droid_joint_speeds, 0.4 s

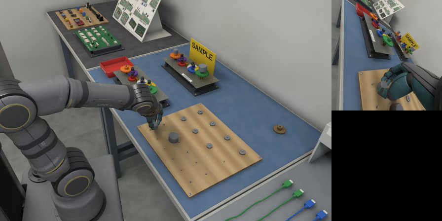R joints -19 -22 2 139 32 35 -52, 327 173 34, 0 -1 -100, 63 78 0, 16, tips 13 25 104, 20 53 105, 5 54 105. Torso joints 362. Base. Camera 179 -505 669, 20 74 -64, 97 -25 1

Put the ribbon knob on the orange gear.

[0.04, 0.08, 0.45, -0.33, -0.21, 0.07, 0.63, 0.99, 0.000, 0.000, 0.000, 0.000, 0.000, 0.000, 0.000, 0.000, 0.000, 0.000, 0.000, 0.000, 0.000]
